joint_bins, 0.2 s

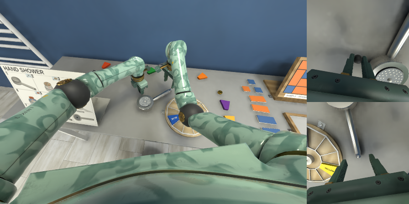R joints 44 -13 2 77 104 153 -1, 542 -161 920, 1 1 -100, 88 47 1, 60. L joints 73 1 -85 49 97 -93 18, 549 21 857, 1 -1 -100, -86 -51 0, 21. Torso joints 372. Base. Camera 123 -9 1394, 52 -7 -85, -12 -99 0

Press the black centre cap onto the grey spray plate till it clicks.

128 128 128 128 127 129 127 139 141 141 120 165 145 115 174 25 127 128 128 128
